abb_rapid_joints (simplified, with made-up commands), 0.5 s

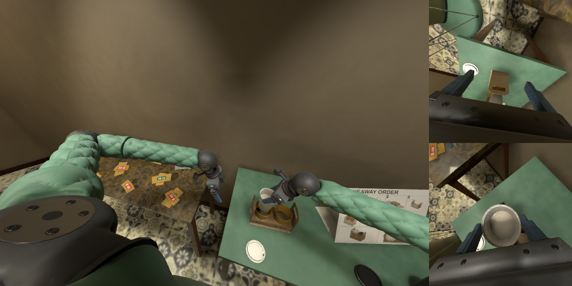R joints 65 44 -90 122 -117 57 5, 607 -15 233, 12 45 -88, 97 -26 0, 79. L joints 55 66 -81 134 65 -64 -7, 523 206 234, 9 -32 -94, 96 27 0, 110. Torso joints 924. Base. Camera 140 42 874, 69 36 -63, 47 -89 0
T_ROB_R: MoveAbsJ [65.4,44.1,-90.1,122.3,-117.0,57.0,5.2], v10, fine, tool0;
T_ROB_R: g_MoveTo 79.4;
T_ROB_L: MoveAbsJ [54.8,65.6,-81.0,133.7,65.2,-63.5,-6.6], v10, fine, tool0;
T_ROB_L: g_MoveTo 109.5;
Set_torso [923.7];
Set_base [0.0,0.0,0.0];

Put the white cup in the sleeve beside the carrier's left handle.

T_ROB_R: MoveAbsJ [62.4,43.4,-91.0,119.9,-119.8,54.9,4.2], v100, fine, tool0;
T_ROB_R: g_MoveTo 73.9;
Set_base [0.0,0.1,0.0];
